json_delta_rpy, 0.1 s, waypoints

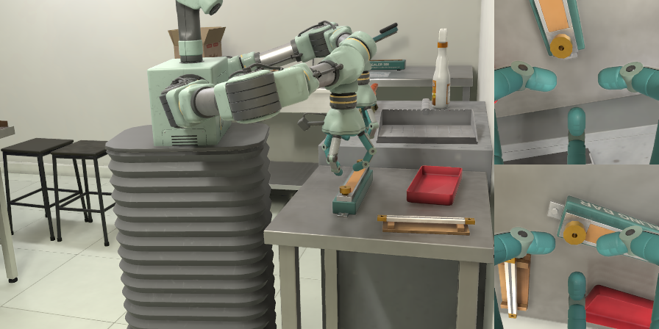R 425 -300 98, 0 0 -100, 41 91 0, 41, tips 0 -29 134, 24 14 132, -24 14 132. L 473 -42 113, 0 1 -100, -100 -9 0, 41, tips 0 29 134, 24 -14 133, -24 -14 133. Base. Camera 377 -1649 483, -12 96 -26, 99 11 -5

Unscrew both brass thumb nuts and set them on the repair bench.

{"right": {"position": {"x": 0.3, "y": 1.1, "z": -5.8}, "rotation": {"roll": 0.0, "pitch": 0.0, "yaw": -0.5}, "grip": 0.28, "thumb": {"thumb_x": 0.0, "thumb_y": 0.1, "thumb_z": -1.6}, "index": {"index_x": 0.0, "index_y": -0.4, "index_z": 0.1}, "middle": {"middle_x": 0.0, "middle_y": -0.4, "middle_z": 0.1}}, "left": {"position": {"x": 5.0, "y": -22.0, "z": -22.0}, "rotation": {"roll": -0.2, "pitch": -0.3, "yaw": -11.7}, "grip": 0.28, "thumb": {"thumb_x": 0.0, "thumb_y": -0.8, "thumb_z": -2.0}, "index": {"index_x": -0.1, "index_y": 0.6, "index_z": 0.3}, "middle": {"middle_x": 0.1, "middle_y": 0.5, "middle_z": 0.3}}, "base": {"forward": 0.1, "left": 0.0, "turn_left": 0.0}}
